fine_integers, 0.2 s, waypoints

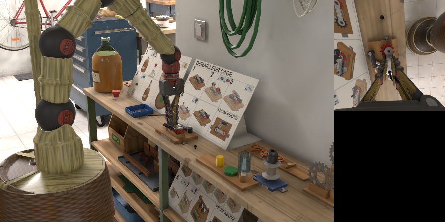R 477 272 71, 2 -6 -100, -96 -29 0, 11. Base. Camera 156 -1301 708, 17 92 -35, 98 -19 -1
47654,27249,7129,24931,-18510,715,1081,0,0,0

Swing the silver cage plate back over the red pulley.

47785,27338,7160,25481,-17755,895,0,4,-9,1
